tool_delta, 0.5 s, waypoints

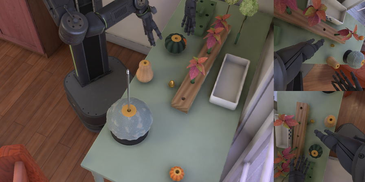R 118 934 1008, 82 44 37, -30 88 -38, 41, tips 58 74 73, 29 123 78, 5 132 82, -19 122 81, -42 104 68. L 210 966 1069, -70 25 -67, -43 -90 11, 40, tips 58 -74 73, 29 -123 78, 4 -130 85, -20 -125 78, -41 -103 71. Base. Camera 1179, 0 82 58, 100 0 0

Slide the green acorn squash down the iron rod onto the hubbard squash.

R454527622509502483499t500500500i500499501m500500500r500502496l500499501 L459452482513497498499t500500500i500500500m500498497r500500500l500499498 B500500500
